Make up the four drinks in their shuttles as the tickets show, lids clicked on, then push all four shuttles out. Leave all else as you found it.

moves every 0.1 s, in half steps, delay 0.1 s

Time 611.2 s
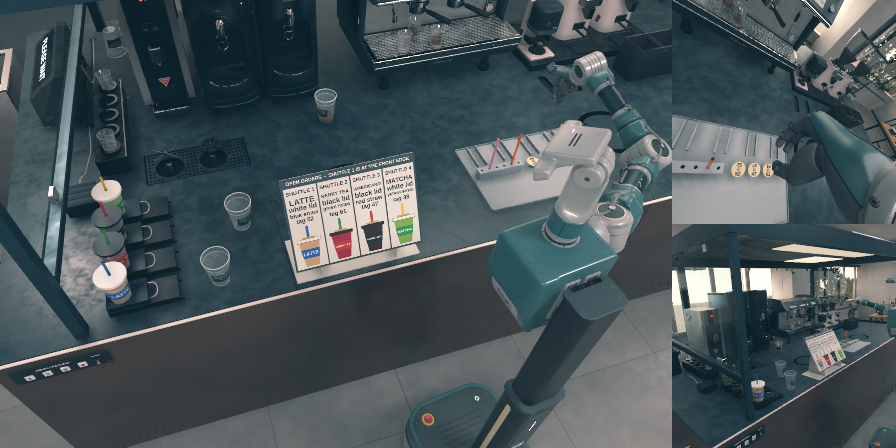C550 R679781620500600500512500599022t515529624i524566626m507565625r490540566l478539560e704752519

R503590503t500484500i500516500m500516500
R501598503503502499500t500488500
R501598503504504499500
R499598502
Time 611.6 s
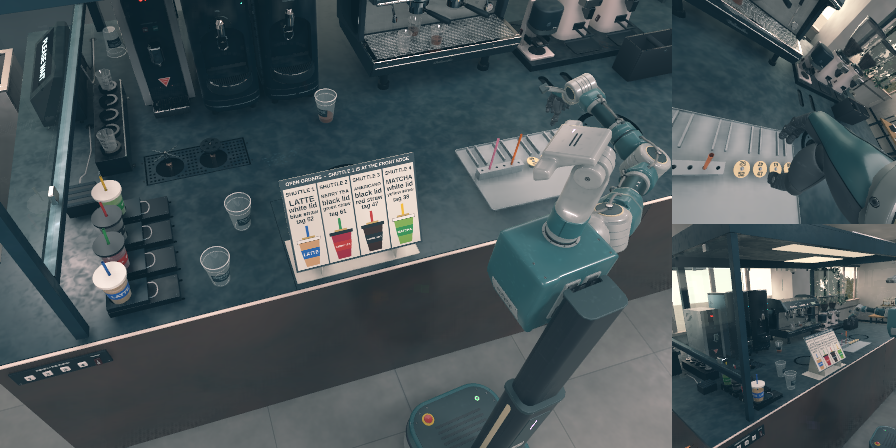C550 R680801621501600501514499599056t515512624i524582626m507582625r490540566l478539560e705758518

R500600500e489530500
R500600500e484532503
R501598498e482534504
R499594497e477536507
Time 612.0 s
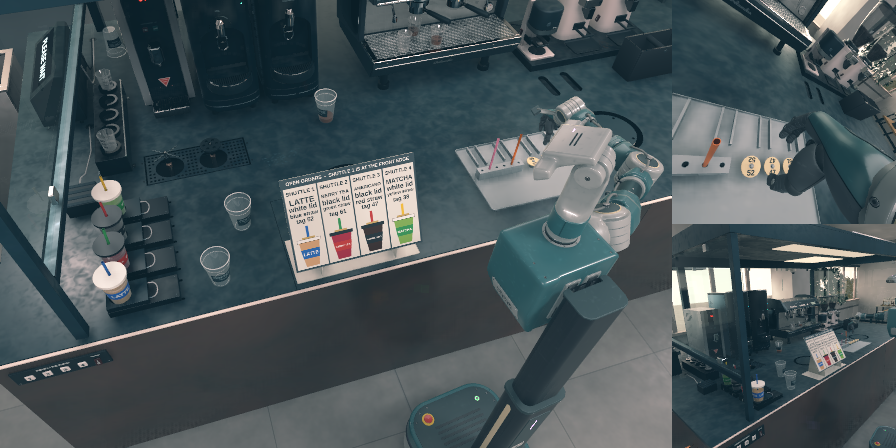C550 R680823622500600502515498599058t515510624i524583626m507583625r490540566l478539560e703765517

R501586498e474534508
R499570497
R499550497
R499532497
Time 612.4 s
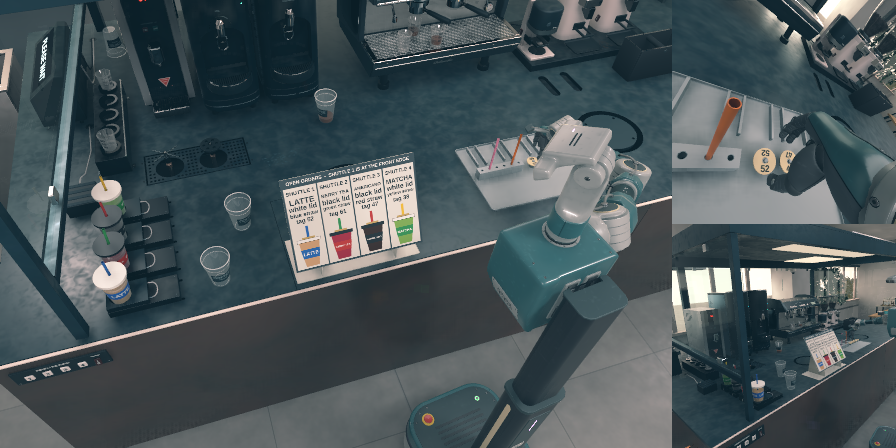C550 R680841622500600502514498599058t515510624i524583626m507583625r490540566l478539560e699772518

R498520495
R498508495
hold
hold
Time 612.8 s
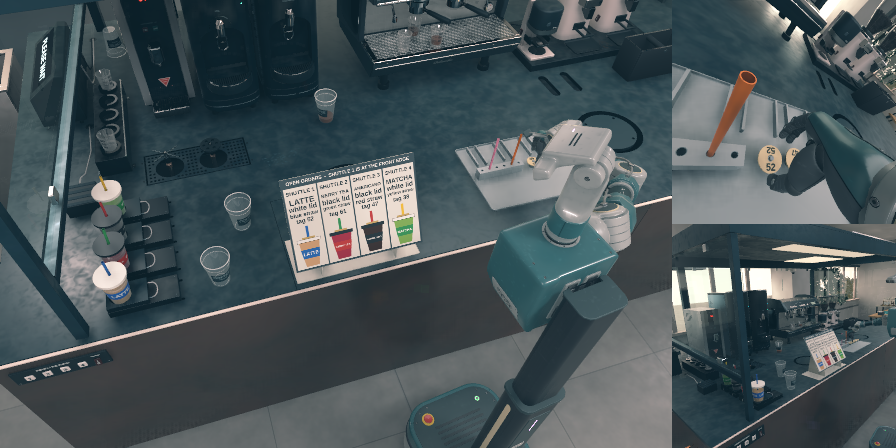C550 R681845622501600502515498599058t515510624i524583626m507583625r490540566l478539560e697774519

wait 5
R499498497
R497498497
hold
R497496497
hold
hold
R498512495
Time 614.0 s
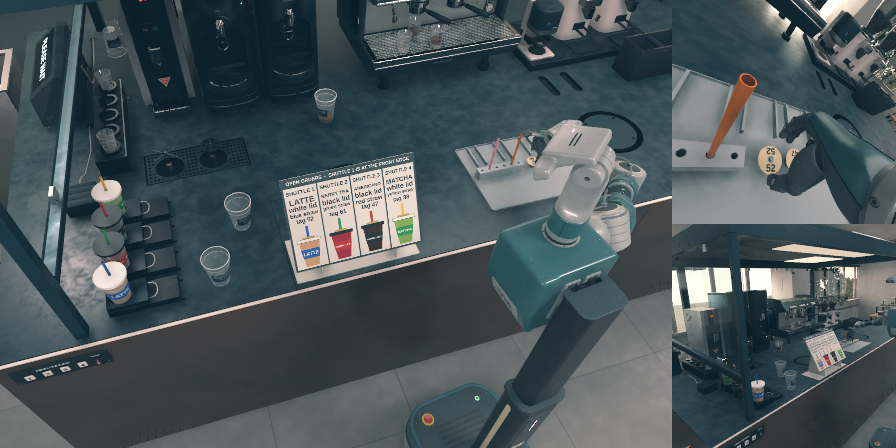C550 R680845622500600502515498599058t515510624i524583626m507583625r490540566l478539560e697774519

R498524495
R498526495
R498522495500502500500
R499516496
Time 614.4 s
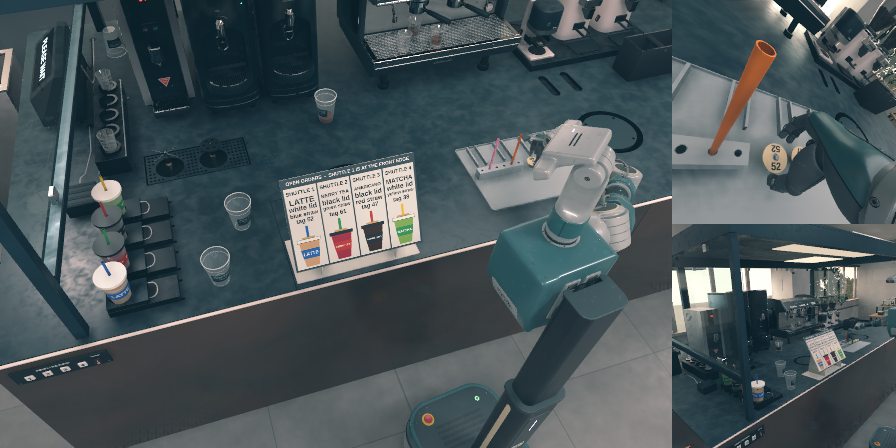C550 R680850622500600502515498599058t515510624i524583626m507583625r490540566l478539560e695776519

R499512496
hold
hold
hold
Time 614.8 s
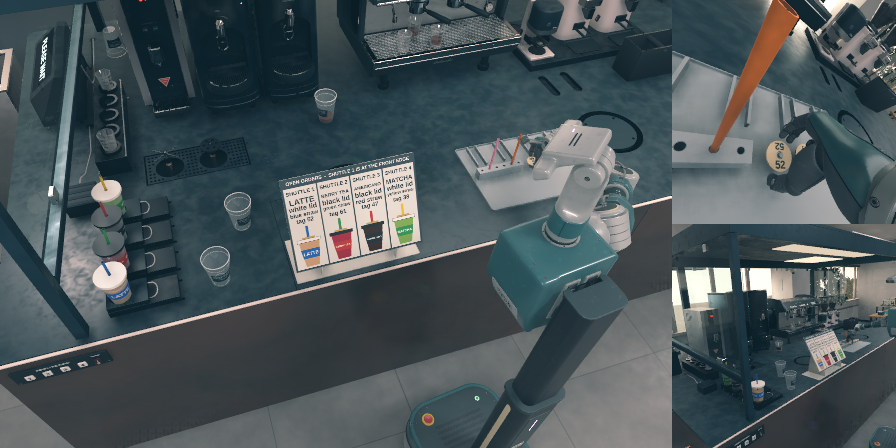C550 R680852622500600502515498599058t515510624i524583626m507583625r490540566l478539560e693778519

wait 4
Rt500507500i500495500m500495500
hold
Rm500495500
Rt500504500i500495500m500495500
Rt500504500i500494500m500495500
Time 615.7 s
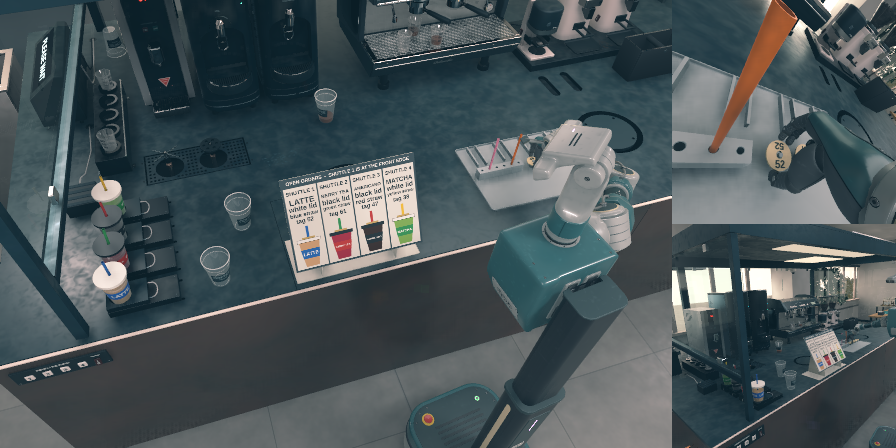C550 R680852622500600502515498599048t515516624i524579626m507579625r490540566l478539560e693778519

Ri500494500m500495500
Rt500499500i500499500m500495500
Rt500503499i500498499m500499499
Rt501506499i500498499m500499499r500500498l501500498
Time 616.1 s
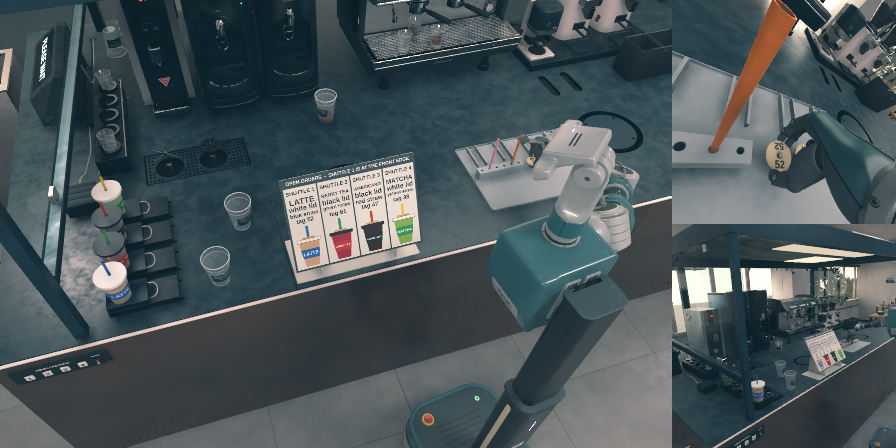C550 R680852622500600502515498599043t515516625i524575626m507573626r490540566l478539560e693778519

Ri500497499r500500497
R498494495m500498500l501500497
R498484495r500500497
R499472496i499497500r500501498l500500498
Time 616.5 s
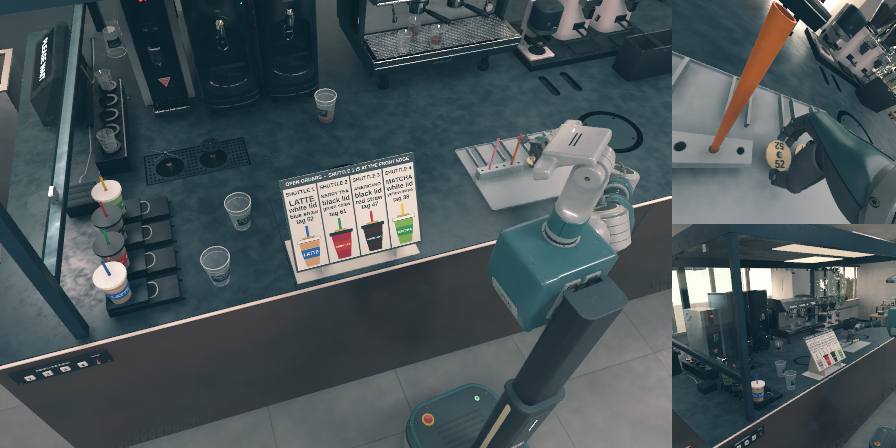C550 R680852622500600502515498599042t515517624i524575625m507574625r490540563l479540557e694777519

R498462495
R498446495
R499422496
R499404496
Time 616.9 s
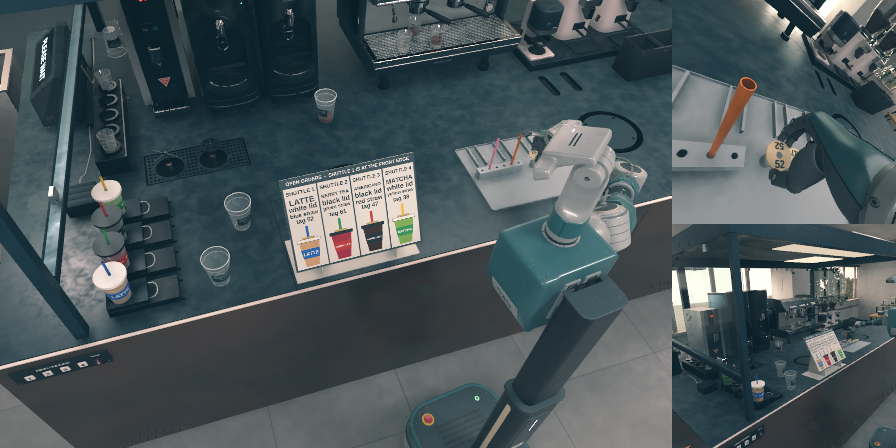C550 R680842622501600502515498599042t515517624i524575625m507574626r490541561l479540556e697774518

R498396495497500501500e518458502
R498396495e514460503
R498394495e511462504
R491396490498498499500
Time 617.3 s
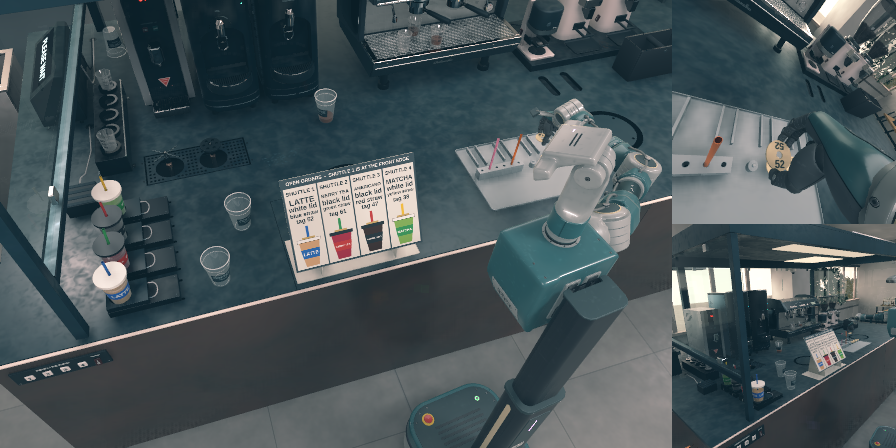C550 R680817622500600501516499599042t515517624i524575625m507574626r490541561l479540556e703764518

R483398481500496500500
R472404471500494500500
R461412461500494500500
R450420455500492500500
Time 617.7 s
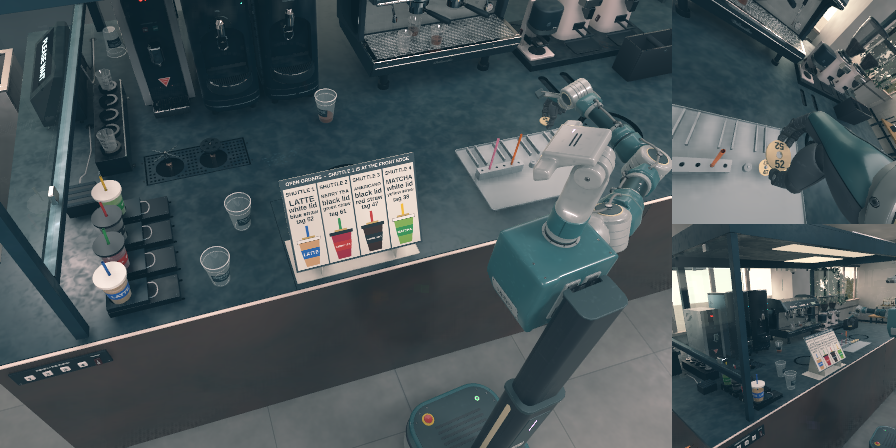C550 R676799618500600501513499599042t515517624i524575626m507574626r490541561l479540556e706759517

R442428448502490501500
R447438452502492501500
R459454460500494500500
R472470476
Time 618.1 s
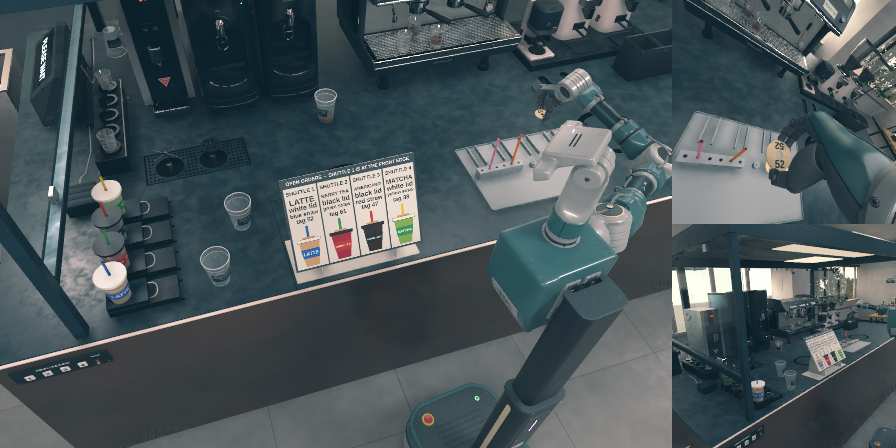C550 R664783607500600503506497600042t515517624i524575625m507574626r490541561l479540556e709755515

R488488487t499505500r500500499l500501499
R496496494500498500500
hold
hold
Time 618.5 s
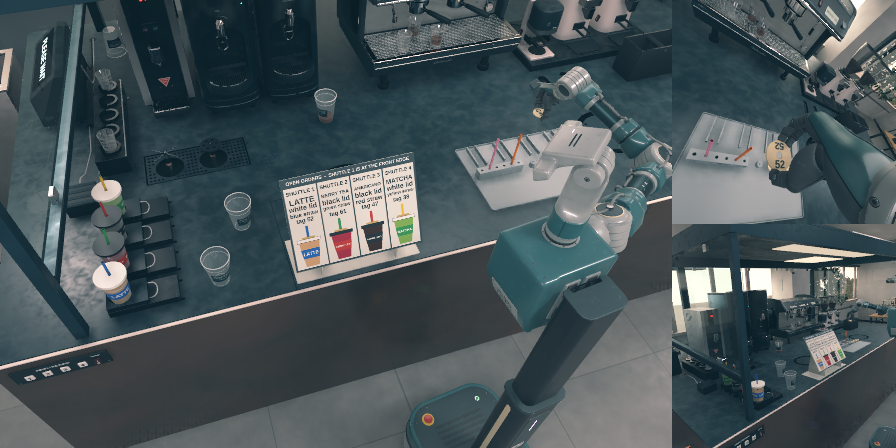C550 R663782606500600503505497600042t514517625i524575625m507574626r490541561l478540555e709754515

B501502502
B504506508
B508512516
B513518525
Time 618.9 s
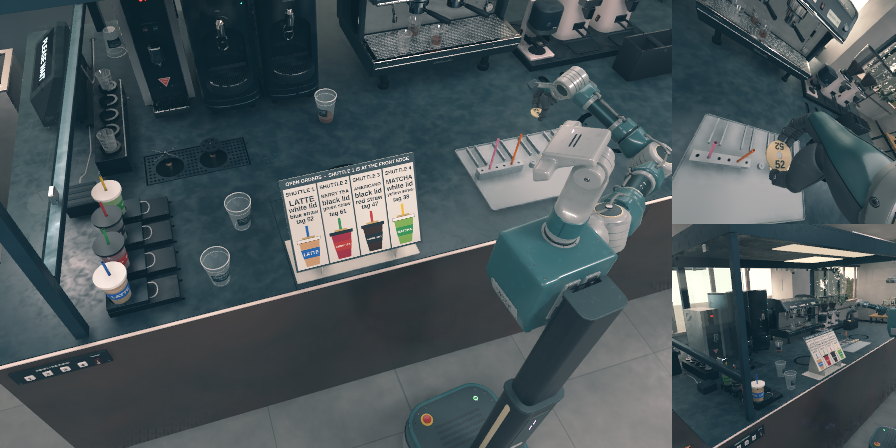C550 R656782607500600503503497600042t514517625i524575625m507574626r490541560l478540555e704754517

B517525534
Rt502505499 B520531542
B523537549
B526542555
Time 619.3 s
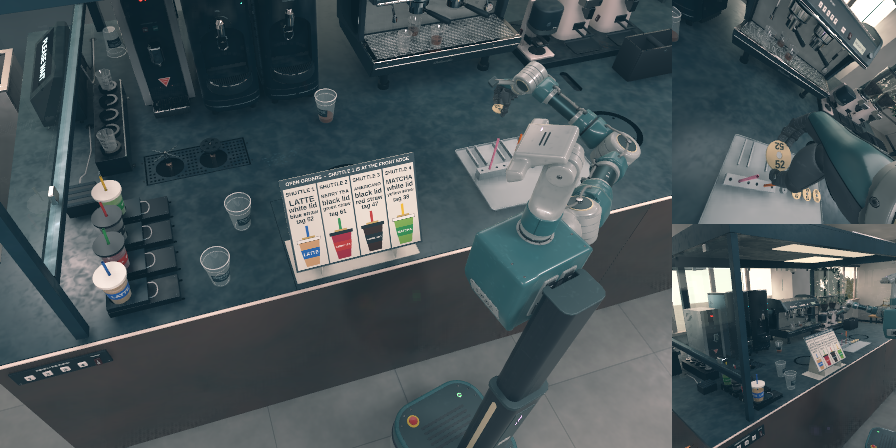C550 R624782613500600503493497600042t515517624i524575626m507574626r490541560l478540555e685754526

R499498496 B529546561
B531550567
B532554571
B534557575
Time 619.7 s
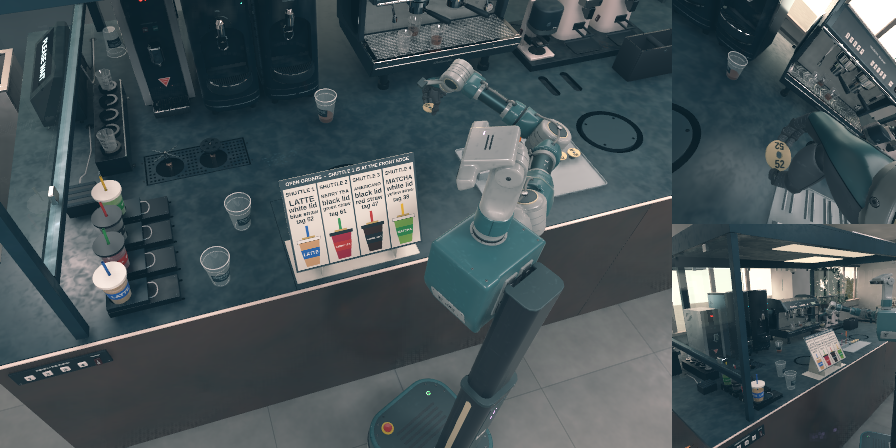C550 R555782612499600502471497596042t515517624i524575626m507574626r490541560l478540555e629754542

B535559578
B536561580
B536562581
Rt499505500 B536562581
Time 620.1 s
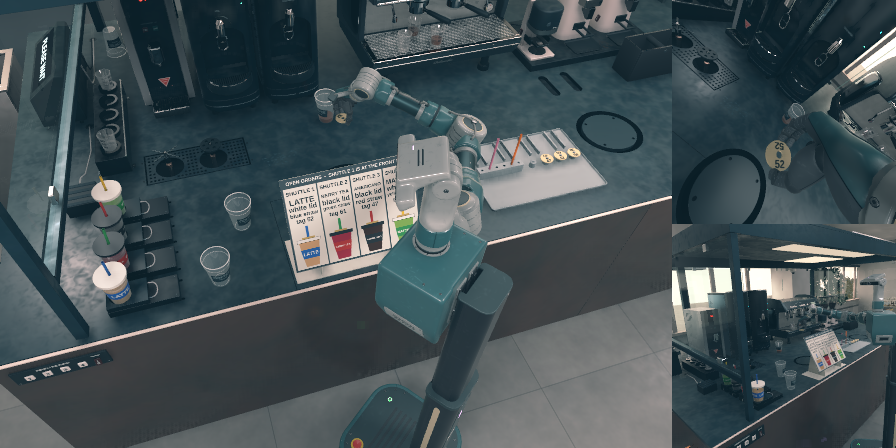C550 R481782594499600502449497586042t515517624i524575626m507574626r490541560l478540555e570754543

B536561580
B535559578
B534557575
B533554572
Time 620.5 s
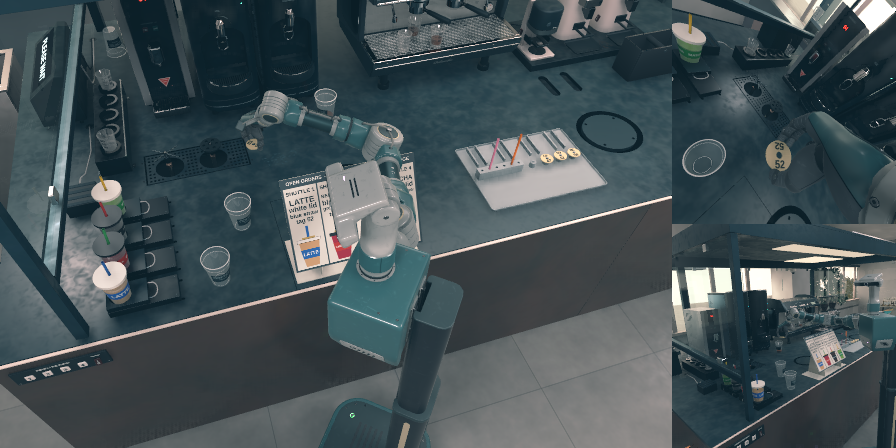C550 R414782559498600502430497572042t514517625i524575626m507574626r490541560l478540555e513754531

B531551568
B529547563
B526542556
B523536549
